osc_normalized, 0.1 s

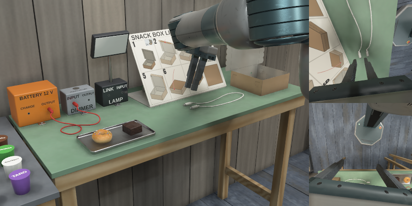R 361 -112 332, 0 0 -100, 0 100 0, 128. L 720 18 80, -3 32 -95, -100 -9 0, 30. Base. Camera -399 702 522, 84 -40 -36, -43 -90 -2

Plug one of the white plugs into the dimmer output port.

[0.000, 0.002, 0.000, 0.000, 0.000, 0.000, -1.00, 0.000, 0.000, 0.000, 0.000, 0.000, 0.000, 0.54, 0.000, 0.000, 0.000]
